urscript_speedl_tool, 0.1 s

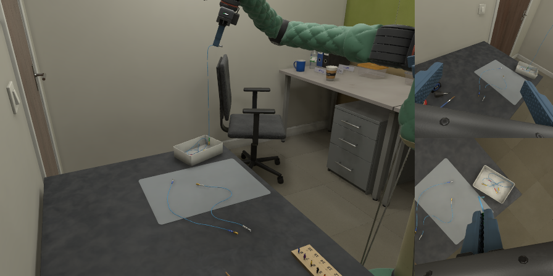R 29 163 1192, -33 94 7, 9 -4 99, 3. L 363 125 571, -86 29 41, 45 6 89, 110. Camera 637, -1 41 91, 100 2 0

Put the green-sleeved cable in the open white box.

speedl(in_tool([0.102, 0.079, 0.029, 0.00, 0.00, 0.00]), a=5) # right
rq_move(244) # right
speedl(in_tool([0.000, 0.000, 0.000, 0.00, 0.00, 0.00]), a=5) # left
rq_move(0) # left
